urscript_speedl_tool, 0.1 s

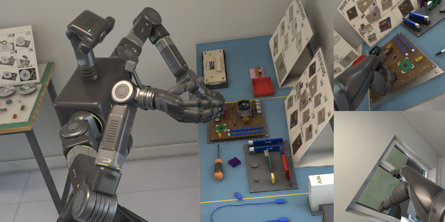R -22 783 1127, 97 -1 26, 26 5 -96, 96, tips 15 -12 123, 21 106 124, 4 106 125, -13 107 122, -28 104 102. L -7 1398 1821, -1 100 -1, -100 -1 3, 0, tips 17 -40 106, 19 -50 107, 7 -45 62, -10 -43 56, -22 -42 51. Base. Camera 1435, -10 59 80, 99 16 0

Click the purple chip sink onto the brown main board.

speedl(in_tool([0.001, 0.000, -0.004, 0.00, 0.00, 0.00]), a=5) # right
rq_move(0) # right
set_thumb([0.000, 0.000, 0.000]) # right
set_index([0.000, 0.000, 0.000]) # right
set_middle([0.000, 0.000, 0.000]) # right
set_ring([0.000, 0.000, 0.000]) # right
set_little([0.000, 0.000, 0.000]) # right
speedl(in_tool([0.002, 0.003, -0.047, 0.00, 0.00, 0.00]), a=5) # left
rq_move(255) # left
set_thumb([0.000, 0.000, 0.000]) # left
set_index([0.000, 0.000, 0.000]) # left
set_middle([0.000, 0.000, 0.000]) # left
set_ring([0.000, 0.000, 0.000]) # left
set_little([0.000, 0.000, 0.000]) # left
set_base([0.000, 0.000, 0.00])
